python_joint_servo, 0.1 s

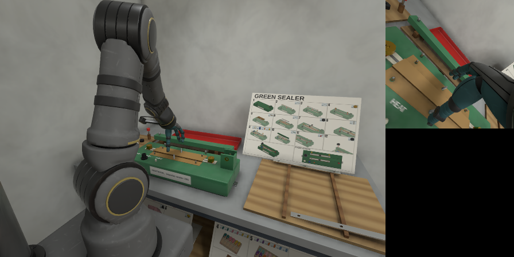R joints 19 12 42 123 -63 24 75, 470 128 107, 0 -2 -100, 100 -1 0, 81, tips 12 -11 103, 20 89 104, 5 89 105. Torso joints 558. Base. Camera -137 -264 437, 84 43 -34, 44 -90 -3
arm.servo_j([0.325, 0.215, 0.738, 2.155, -1.103, 0.423, 1.301])
arm.gripper.move(0.081)
arm.move_thumb(0.012, -0.011, 0.103)
arm.move_index(0.020, 0.089, 0.104)
arm.move_middle(0.005, 0.089, 0.105)
torso.move(0.558)
base.move(0.000, 0.000, 0.000)

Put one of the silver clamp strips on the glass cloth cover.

arm.servo_j([0.325, 0.221, 0.736, 2.150, -1.106, 0.424, 1.300])
arm.move_thumb(0.012, -0.011, 0.104)
arm.move_index(0.020, 0.090, 0.104)
arm.move_middle(0.006, 0.089, 0.105)
base.move(0.006, -0.002, 0.000)
